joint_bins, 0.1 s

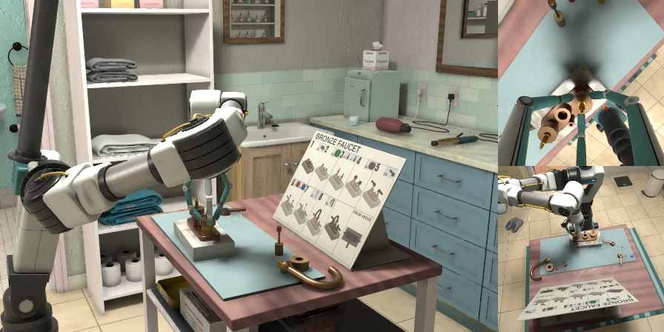R joints 134 47 -103 112 -66 92 52, 443 -129 99, 0 0 -100, -98 -20 0, 35, tips 0 -22 198, 22 10 199, -21 13 199. Torso joints 188. Base. Camera -34 -1403 581, 41 88 -25, 91 -42 -1

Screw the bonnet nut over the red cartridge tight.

131 127 124 128 130 126 169 29 128 128 128 128 128 128 128 128 128 128 128 128 128
